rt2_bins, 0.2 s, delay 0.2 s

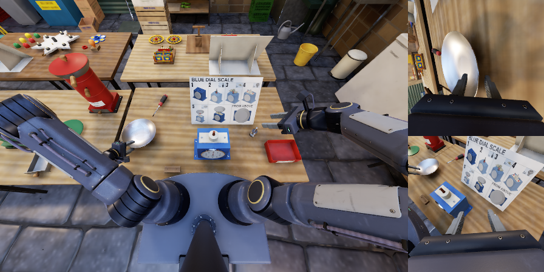R 361 -275 316, 48 47 -74, 71 -71 0, 54. L 364 427 50, 69 -21 -69, -67 19 -72, 40. Base. Head 0 62. Camera 36 1 788, 47 0 -88, 0 -100 0

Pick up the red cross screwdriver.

0 128 128 128 128 128 128 130 114 132 148 128 128 128 163 128 128 128 128 128
